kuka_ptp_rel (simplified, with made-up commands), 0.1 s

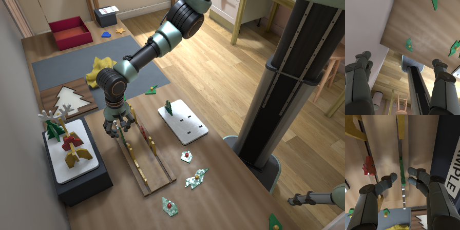R joints 14 22 63 21 -75 15, 483 -426 75, 6 -3 -100, 91 -42 6, 22, tips 0 -20 145, 12 19 147, -12 19 147. L joints 12 -4 102 -4 -114 89, 470 219 247, 0 0 -100, 0 -100 0, 126, tips 0 75 145, 12 -74 147, -12 -74 147. Torso joints 915. Base. Camera 778 23 762, -53 -37 -76, -58 81 0

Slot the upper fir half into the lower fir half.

R: PTP_REL {A1 0.14, A2 -0.06, A3 -0.58, A4 -0.03, A5 0.42, A6 -0.18}
R: GRIP(22.3)
